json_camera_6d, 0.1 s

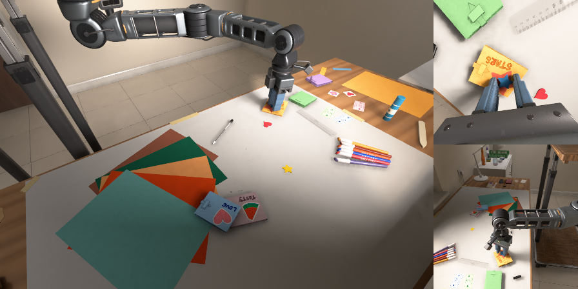R 211 -148 768, 1 71 71, 24 68 -69, 31. Camera 468, -2 -71 -71
{"arm": {"position": [0.211, -0.148, 0.768], "rotation": [0.970, -0.180, 0.164, 0.243, 0.683, -0.688], "gripper": 0.031}}

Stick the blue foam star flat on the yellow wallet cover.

{"arm": {"position": [0.210, -0.151, 0.771], "rotation": [0.970, -0.179, 0.165, 0.243, 0.684, -0.688], "gripper": 0.021}}
